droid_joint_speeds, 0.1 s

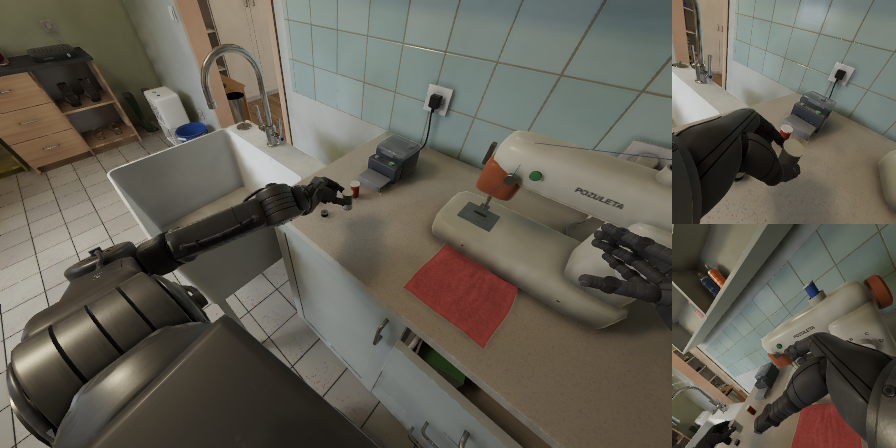R joints 18 60 -14 141 -129 34 -74, 443 -110 254, 17 97 -15, 98 -17 3, 81, tips 13 -10 103, 18 89 104, 3 90 105, -11 90 102, -24 88 86. L joints -7 60 -1 127 22 -46 112, 516 301 86, 60 -59 -54, -70 -71 0, 13, tips 12 -21 104, 13 -56 105, 6 -38 53, -8 -35 48, -19 -35 43. Torso joints 730. Camera 117 47 499, 55 39 -74, 58 -81 0

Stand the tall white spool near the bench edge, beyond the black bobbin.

[0.00, 0.00, 0.00, 0.00, 0.00, 0.00, 0.00, 0.00, 0.000, 0.000, 0.000, 0.000, 0.000, 0.000, 0.000, 0.000, 0.000, 0.000, 0.000, 0.000, 0.000, 0.000, 0.000, 0.02, -0.24, -0.31, 0.24, -0.21, -0.05, -0.14, 1.00, 0.000, 0.000, 0.000, 0.000, 0.000, 0.000, 0.000, 0.000, 0.000, 0.000, 0.000, 0.000, 0.000, 0.000, 0.000, 0.000]
